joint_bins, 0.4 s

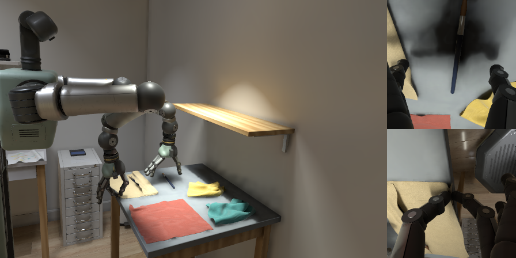R joints 99 21 -120 136 -69 -21 21, 351 -104 24, 17 0 -99, -99 0 -17, 0, tips 0 -10 146, 23 78 145, 0 7 148, -23 78 145. L joints 95 -1 -114 62 -72 16 -27, 602 2 46, -1 1 -100, 100 -1 -1, 125, tips 0 70 147, 23 -99 133, 0 -72 147, -23 -103 129. Torso joints 702. Base. Camera 162 -1187 560, 42 88 -22, 91 -42 7

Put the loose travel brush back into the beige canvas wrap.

128 128 128 128 128 128 128 0 128 128 128 128 128 128 128 128 128 128 128 128 128 128 128 128 128 128 128 242 128 120 127 128 128 128 128 132 128 128 128 128 128 128 128 128
